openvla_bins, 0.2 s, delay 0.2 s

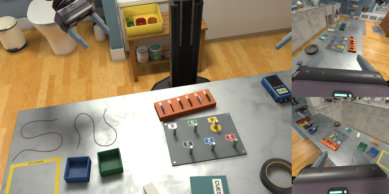R -155 -186 860, 69 72 6, -60 61 -52, 84. L 446 -123 844, -77 61 16, -39 -66 64, 110. Camera 787, -7 -67 -74

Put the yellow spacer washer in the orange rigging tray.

159 147 129 133 136 141 117 128 128 128 128 128 128 255
